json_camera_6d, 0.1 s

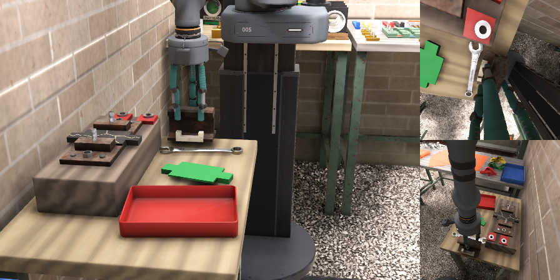R -51 -71 1346, 2 93 37, -78 -22 58, 54. Base. Camera 521, -1 -93 -37
{"arm": {"position": [-0.051, -0.071, 1.346], "rotation": [-0.623, 0.302, -0.721, -0.782, -0.221, 0.583], "gripper": 0.054}, "base": [0.000, 0.000, 0.000]}

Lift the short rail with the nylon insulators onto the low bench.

{"arm": {"position": [-0.050, -0.069, 1.348], "rotation": [-0.624, 0.306, -0.719, -0.781, -0.223, 0.583], "gripper": 0.030}, "base": [0.000, 0.000, 0.000]}
